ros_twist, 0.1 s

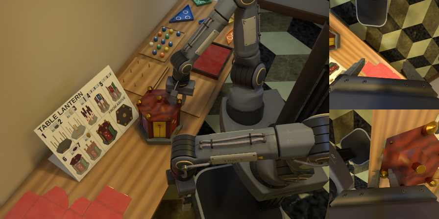R 336 -207 1004, 0 0 -100, 91 -41 0, 23. L 435 222 1124, 0 0 -100, 0 100 0, 110. Base. Camera 556 573 1987, -12 -60 -79, -98 20 0

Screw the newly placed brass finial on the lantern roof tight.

right_twist: {linear: {x: 0.000, y: 0.000, z: 0.000}, angular: {x: 0.00, y: 0.00, z: 0.64}}
right_gripper: {position: 0.038}
left_twist: {linear: {x: 0.000, y: 0.000, z: 0.000}, angular: {x: 0.00, y: 0.00, z: 0.00}}
left_gripper: {position: 0.110}
cmd_vel: {linear: {x: 0.000, y: 0.000}, angular: {z: 0.00}}
